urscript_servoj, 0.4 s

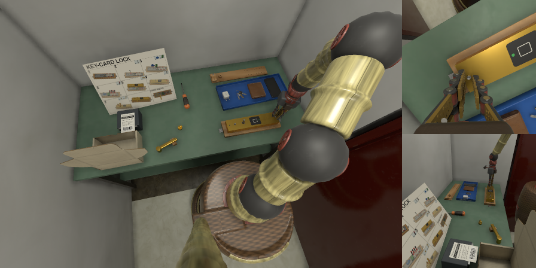R joints 39 20 37 95 0 28 165, 436 -324 74, 0 0 -100, 40 92 0, 13. Torso joints 322. Base. Camera 34 177 939, 38 -6 -92, -17 -99 0
servoj([0.6756, 0.3458, 0.6511, 1.6576, 0.0002, 0.4858, 2.8746])
rq_move(229)
set_torso([0.322])
set_base([0.000, 0.000, 0.0000])

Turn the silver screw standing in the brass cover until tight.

servoj([0.6740, 0.3365, 0.6565, 1.6669, 0.0076, 0.4753, 2.4203])
set_base([0.000, 0.000, 0.0002])
